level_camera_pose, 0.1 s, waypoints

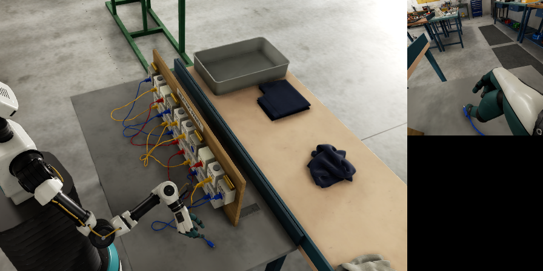R 48 1382 775, 68 73 0, 0 0 -100, 15, tips 15 26 124, 15 68 125, 6 43 74, -10 40 66, -22 39 60. Base. Camera 1506, 3 72 69, 100 -4 0
R512845444568573500500500400015t500500500i500500500m500500500r500500500l500500500 B500500500

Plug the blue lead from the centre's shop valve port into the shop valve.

R517865445563576485476500403016l501501499 B500500501
